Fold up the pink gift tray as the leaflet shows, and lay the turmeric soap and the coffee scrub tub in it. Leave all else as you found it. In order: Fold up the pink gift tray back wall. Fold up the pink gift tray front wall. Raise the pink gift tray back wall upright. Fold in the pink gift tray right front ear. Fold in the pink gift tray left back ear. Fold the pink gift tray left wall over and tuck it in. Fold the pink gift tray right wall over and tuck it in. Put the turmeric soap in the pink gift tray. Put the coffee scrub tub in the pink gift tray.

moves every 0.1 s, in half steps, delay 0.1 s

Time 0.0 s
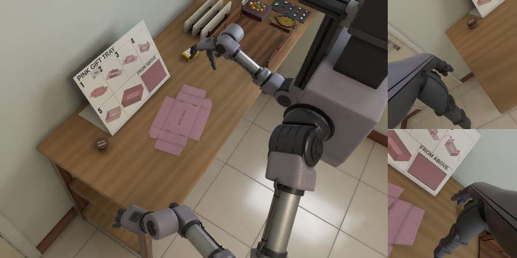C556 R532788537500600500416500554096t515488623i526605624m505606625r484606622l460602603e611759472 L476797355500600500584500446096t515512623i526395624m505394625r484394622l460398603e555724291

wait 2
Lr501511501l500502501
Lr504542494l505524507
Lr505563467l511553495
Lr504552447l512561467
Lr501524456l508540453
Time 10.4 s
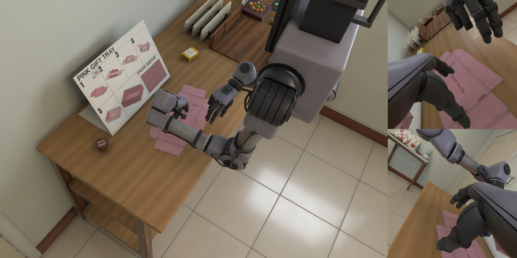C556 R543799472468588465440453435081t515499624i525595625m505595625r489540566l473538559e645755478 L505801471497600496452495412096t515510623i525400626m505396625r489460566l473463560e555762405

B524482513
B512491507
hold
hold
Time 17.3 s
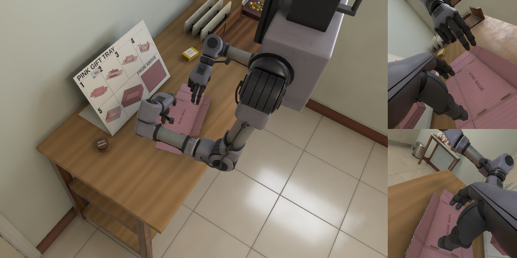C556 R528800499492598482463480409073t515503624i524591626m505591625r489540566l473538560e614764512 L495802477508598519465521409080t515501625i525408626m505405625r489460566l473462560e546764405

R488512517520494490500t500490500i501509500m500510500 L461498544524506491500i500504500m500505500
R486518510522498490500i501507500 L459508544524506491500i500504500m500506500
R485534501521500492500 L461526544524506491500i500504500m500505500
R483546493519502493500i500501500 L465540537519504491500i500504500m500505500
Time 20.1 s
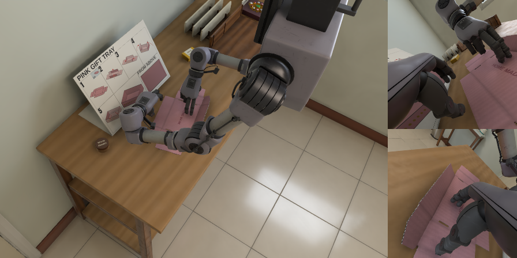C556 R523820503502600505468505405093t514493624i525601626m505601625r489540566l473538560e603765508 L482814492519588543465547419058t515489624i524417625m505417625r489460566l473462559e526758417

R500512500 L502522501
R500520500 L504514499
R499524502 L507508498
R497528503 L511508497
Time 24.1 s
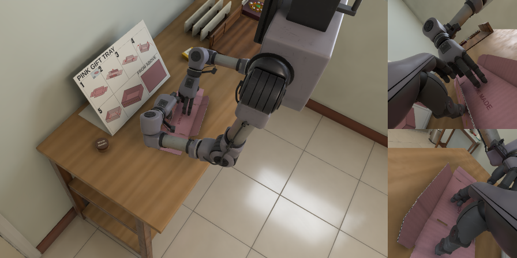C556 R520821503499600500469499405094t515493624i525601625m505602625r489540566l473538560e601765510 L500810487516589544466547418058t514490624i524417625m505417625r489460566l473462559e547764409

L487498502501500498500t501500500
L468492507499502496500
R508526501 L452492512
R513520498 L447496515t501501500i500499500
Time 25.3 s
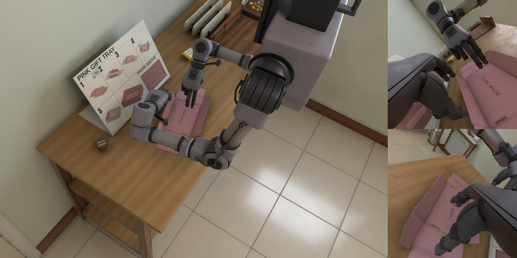C556 R523808504498600497468497405093t515492624i525599626m505602626r489540566l473538560e604765511 L491800480511595531468533411066t515494624i524413626m505413625r489460566l473462559e542764406

R512472470479508508500t500504500i500499499 L511500466482498505500t500504500i500496499m500496500
R518478470480512510500t500504500i500501499m500495500 L512500470481498507500t500501500i500499500m500499500
R524486472480516510500t500505500i500499498m500494500 L512504475481500507500t500503500i500497500m500497500
R526492471481516509500t500504500i500499498m500494500 L514506481483502507500t500506500i500495500m500494500
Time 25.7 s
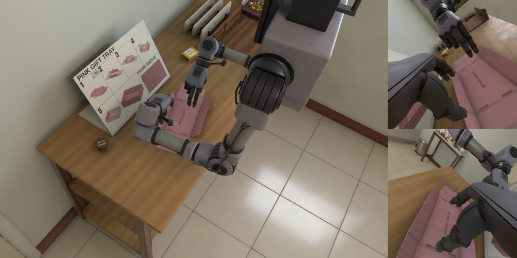C556 R526802497491598483462481410084t515498625i525595627m505598625r489540566l473538560e610765510 L494800472506598518469519407071t515496624i524410625m505410625r489460566l473462559e545764401

R527496469482516509500t500504500i501508498m500495500 L514508490483506507500t500509500i501491500m500491500
R527500469482518509500t500504500m500495501 L514510494484508505500t500509500i501491501m500491500
R531504470484518510500t500504500m500495500 L515516500484508505500i501494500
R531510470484518510500t500504500m500495500 L515520507484510505500
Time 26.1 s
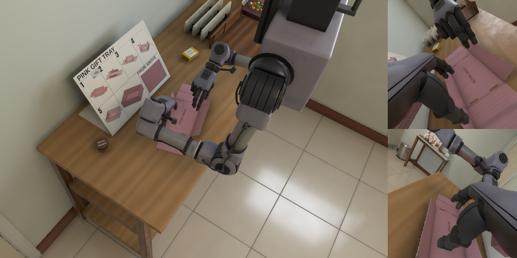C556 R531801490482594472453467418079t515503625i526603625m505591626r489540566l473538560e622763506 L497802470502600506464506407091t515506624i525400626m505401626r489460566l473462559e548765402

R531522470483518507500t500504500m500495500 L515530511486510506500
R529536469483516507500t500504500m500495500 L515540513488508505500
R522542476487512507500t500504500m500495500 L512542514492504504500
R512542487494508505500t500504500m500497500 L507534511496502501500
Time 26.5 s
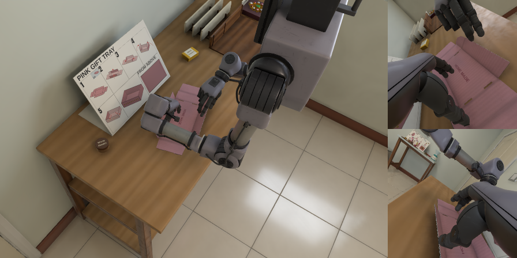C556 R537806483473589464446455429072t515507625i526603625m505585625r489540566l473538560e633759498 L500809472498600496459496409093t515507624i525399625m505399625r489460566l473462559e551765408

R503530497t500505500i500497501m500497500r500500499 L501520509
Rt500499500i500501500m500499500r500500499 L499508504
Rt499500500i500498500r500501500
Rt500499500i500495500m500501500r500500501
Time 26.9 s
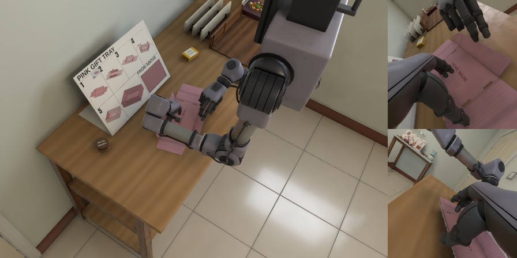C556 R538811482470588463445453431066t515511625i526602626m505582625r489540565l473538560e634759496 L500813473498600495458495409093t515507624i525399625m505399625r489460566l473462559e552765410

Rt500501500i499492500
R500502500i500495499
hold
Ri500496499
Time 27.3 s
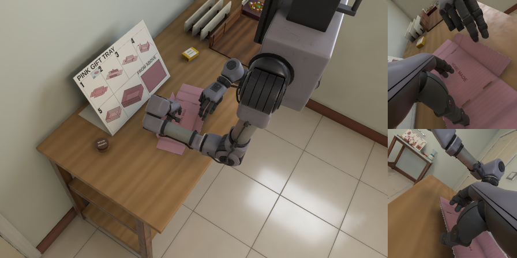C556 R538811482471588463445453431062t515511625i525592626m505583625r489540566l473538560e634759496 L500813473498600495458495409093t515507624i525399625m505399625r489460566l473462559e552765410

Ri499493499
Rt500502500i500499500m500499500
Rt501517498i500496500m500492498r500500498l500500498
R500502500t500497500i500498500m500503500r500500499l500500501 L500504500
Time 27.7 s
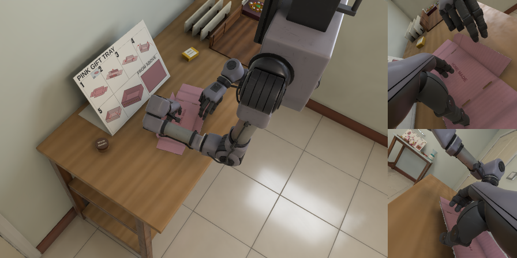C556 R538811482471588463445453431058t515512625i524588626m505583625r489540566l473538559e634759495 L500813473498600495458495409093t515507624i525399625m505399625r489460566l473462559e552765410

R502512501500498500500l500500501 L497518501
R504522501r500500501l500500501 L495530503500498500500
R504526501500498500500m500502500 L496534501
R502524501t500501500i500498500m500498500 L500532500
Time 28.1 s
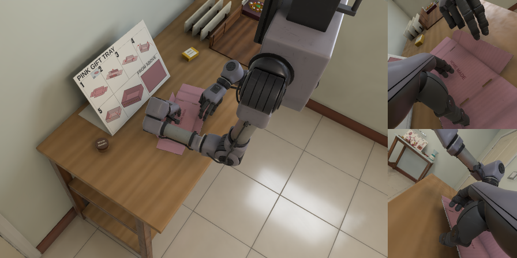C556 R538814483471588463445453431061t515509625i524585625m505586625r489540566l473538560e633759496 L499817473499600495459495409093t515507624i525399625m505399625r489460566l473462559e552765410

R499518502497498497500t500505500 L501530498
R495512503495496494500t500501500i500500499m500499500 L502524501
R488506505497496495500i500499500 L503528499
R484504505497498495500t499498500m500499500 L506530495m500498502
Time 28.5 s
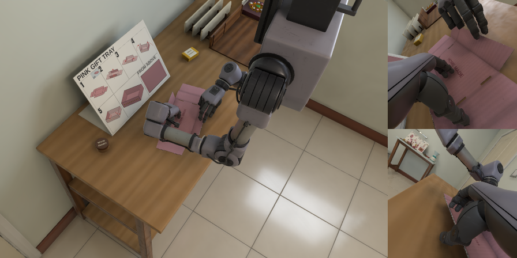C556 R538817483474588460446453431056t516513624i524584625m505584625r489540566l473538560e631760497 L500820474499600497459497409092t515507624i525399625m505401624r489460566l473462559e551765410

R484500505497498497500 L509530492493498502500m500496502
R488498505499498497500t498497500 L513528493m500496503
R495492503t498497500 L513528493m500495503
R497488503t498497500 L513528493m500495504
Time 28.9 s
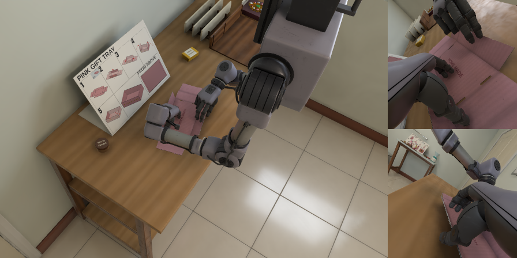C556 R534817484477588459445453431057t515511625i524583625m505583625r489540566l473538560e627761499 L500821474499600500459500409092t514507624i525399625m505401623r489460566l473462559e552765409

R495484503498498499500t499499500 L515528492i500500501
R492480506497498497500 Lm500494504
R487480507497498497500 Lt501501500m500493503
R486482506497498497500t500501500 Lt501500500m500493503
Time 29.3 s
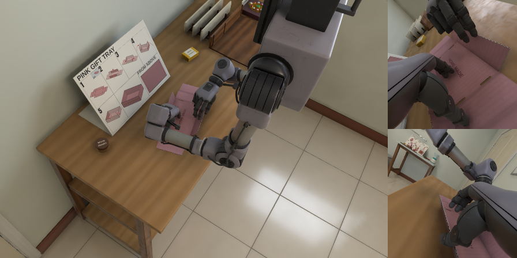C556 R532813484478588458445453431058t515509625i524583625m505583625r489540566l473538560e626762500 L500821473498600501460500408092t515507624i525399626m505401624r489460566l473462559e553765408

R479482508499498497500 Lm500492503
R478486510 Li500499499
R476490509502500501500t499502500 Lm500491503
R474494509503502503500t499502499 Li500499499
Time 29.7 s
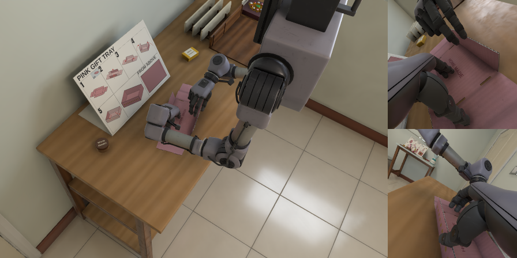C556 R527810486479588457445453431059t516509625i524583625m505583625r489540566l473538560e621763502 L500821473498600501460500408092t515507624i525400626m505401625r489460566l473462559e553765408

R472496510505504506500t498503499 Li500498498m500490502
R476500509505504506500 Li500496497
R486500506506504508500t497504500 Lm500489501
R491502503506504508500 Li500496497
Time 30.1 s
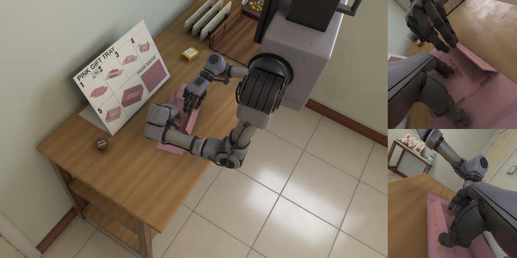C556 R521810487475588460445453431058t517510624i524583625m505583625r489540566l473538560e617764502 L500820473498600501460501408092t515507624i525400626m505401626r489460566l473462559e553765408

R497502503t497503500 Li500499500m500488501
R506500502t497502500
R524496497502500501500 Lm500488501
R545494491501502503500 L513530498
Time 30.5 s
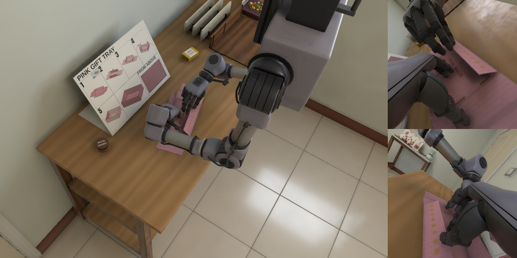C556 R520809487472588462446453431055t515512624i524583625m505583625r489540566l473538560e617764501 L500821473498600501460500408093t515507624i526398625m505400625r489460566l473462559e553765408

R559496485 L509526499m500488501
R558494489502498501500t499497500i500501500m500502500 L504520499t500502500i500499501m500486501
R532474504505492497500t500495500i500503500m500503500 L501510498t500503500i500498500m500484500
R508458521508488494500t501497500i500501500m500501500 L499494497m500485499
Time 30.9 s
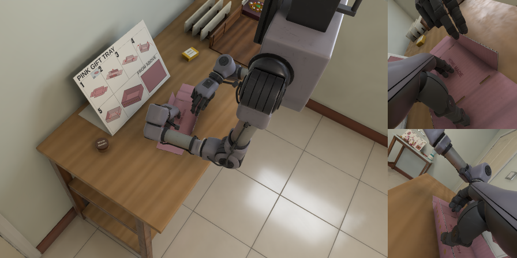C556 R530808485471589463446454430057t513512624i524583625m505584625r489540566l473538560e627761499 L499820473499600500459500409095t515508624i526398625m505398626r489460566l473462559e552765408

R494460532513484493500t502495500i500504500m500504500 L495472494m500488498
R494476532513482492500t501498500i500501500m500501500 L494448492496498501500t500497500i500503500m500504499
R492488531513480492500t501495500i500505500m500505500 L493446489505494497500m500513500
R492492531513480492500t500499500i500501500m500501500 L493454496514490494500t500496500i500504500m500513500
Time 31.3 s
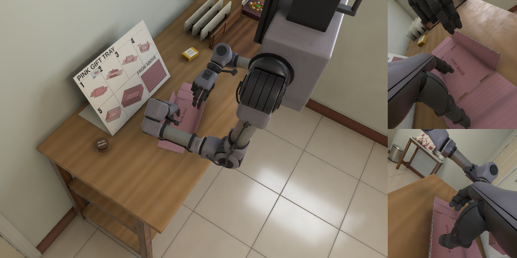C556 R530801491480593469453463420064t515507624i524586626m505587625r489540566l473538560e624763505 L499813471498600497460497408096t515508624i525399625m505388625r489460566l473462559e551765408

R492496533515480492500t500496500i500504500m500504500 L490458499521488492500t500497500i500503500
R492498531515482492500t500498500i500501500m500501500 L485462501521488492500t500495500i500505500m500505500
R490500531515484492500t500495500i500505500m500505500 L478468503521488492500m500505500
R490500531515484492500t500498500i500501500m500501500 L470472507524492491500t499495500i500505500m500505500
